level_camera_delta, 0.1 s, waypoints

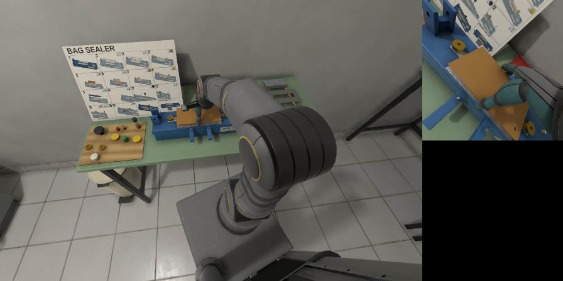R -48 506 430, -3 98 -21, -27 20 94, 81, tips 19 18 108, 22 118 84, 3 113 89. Base. Head -25 57. Camera 1374, 0 84 54, 100 0 0

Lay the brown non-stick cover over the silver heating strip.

R500506500502500500490t500506500i500499500m501497502 B500500500
